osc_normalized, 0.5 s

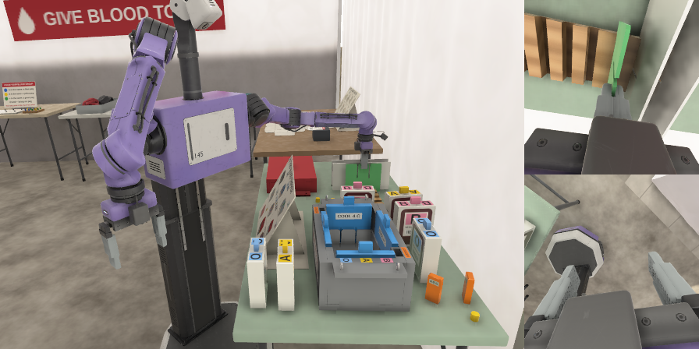R 374 -405 324, 0 0 -100, 0 -100 0, 94. L 265 749 151, 0 0 -100, -65 76 0, 3. Base. Camera 1016 -671 724, -66 66 -36, 72 69 -5

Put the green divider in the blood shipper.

[0.000, 0.000, 0.000, 0.000, 0.000, 0.000, -1.00, 0.004, -0.010, 0.639, 0.000, 0.000, 0.000, 1.00, 0.000, 0.000, 0.000]
